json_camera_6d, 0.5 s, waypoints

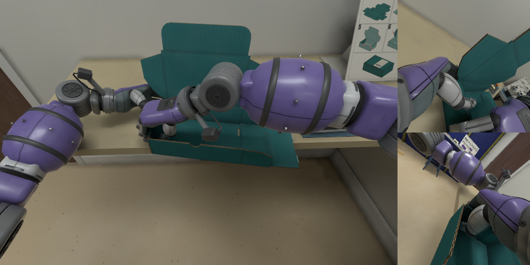R -104 18 473, -22 57 79, -97 -24 -9, 4, tips 15 41 121, 21 59 124, 4 60 124, -12 61 121. L -77 -69 507, 90 41 -11, -35 57 -75, 49, tips 22 -15 124, 21 -79 126, 4 -80 125, -12 -80 121. Base. Head 0 47. Camera 1144, 0 -68 -73
{"right": {"position": [-0.104, 0.018, 0.473], "rotation": [-0.139, 0.786, -0.603, -0.966, -0.240, -0.091], "gripper": 0.004, "thumb": [0.015, 0.041, 0.121], "index": [0.021, 0.059, 0.124], "middle": [0.004, 0.060, 0.124], "ring": [-0.012, 0.061, 0.121]}, "left": {"position": [-0.077, -0.069, 0.507], "rotation": [0.247, -0.713, -0.656, -0.348, 0.567, -0.747], "gripper": 0.049, "thumb": [0.022, -0.015, 0.124], "index": [0.021, -0.079, 0.126], "middle": [0.004, -0.080, 0.125], "ring": [-0.012, -0.080, 0.121]}, "base": [0.000, 0.000, 0.000], "head": [-0.003, 0.821]}

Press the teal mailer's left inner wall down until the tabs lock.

{"right": {"position": [-0.102, 0.019, 0.477], "rotation": [-0.140, 0.785, -0.603, -0.968, -0.237, -0.084], "gripper": 0.000, "thumb": [0.017, 0.059, 0.113], "index": [0.020, 0.042, 0.118], "middle": [0.004, 0.053, 0.122], "ring": [-0.012, 0.059, 0.120]}, "left": {"position": [-0.076, -0.061, 0.513], "rotation": [0.239, -0.690, -0.684, -0.358, 0.592, -0.722], "gripper": 0.051, "thumb": [0.010, -0.012, 0.124], "index": [0.021, -0.079, 0.126], "middle": [0.005, -0.079, 0.125], "ring": [-0.012, -0.080, 0.121]}, "base": [0.000, 0.000, 0.000], "head": [-0.003, 0.821]}
